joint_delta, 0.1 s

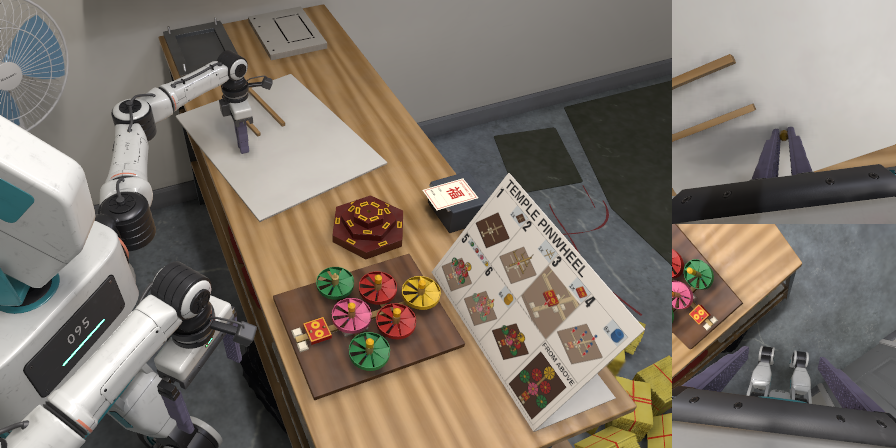R joints 121 7 -87 86 -59 98 -98, 372 32 236, 0 0 -100, 0 -100 0, 128. L joints 89 130 -91 57 91 -89 -25, -61 784 22, 0 0 -100, 73 -68 0, 15. Torso joints 258. Base. Camera 782 -336 1160, -31 62 -73, 90 44 0

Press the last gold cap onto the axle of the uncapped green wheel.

L466500549501506470502485 B500500500
